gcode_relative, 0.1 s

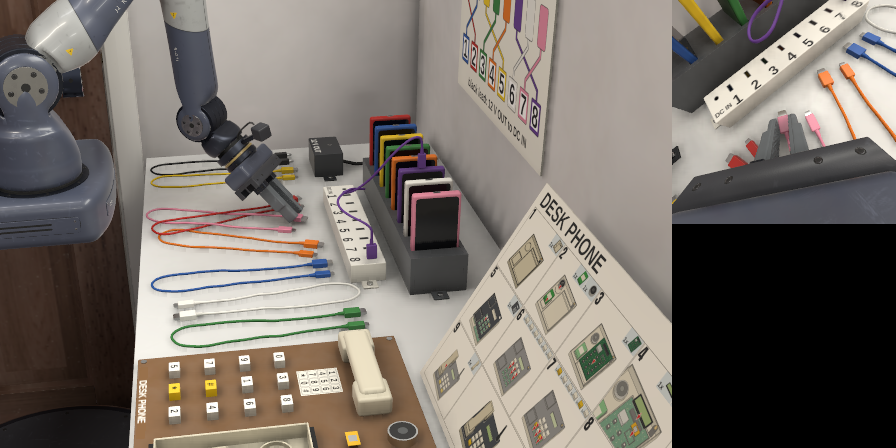R 476 -8 821, 63 -31 -71, -45 -89 -1, 15. Base. Camera 311 -1496 1535, 14 88 -44, 99 -17 -1

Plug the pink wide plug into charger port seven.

G91 G1 X2.2 Y1.1 Z14.2 A0.7 B0.9 C2.6 S0.4
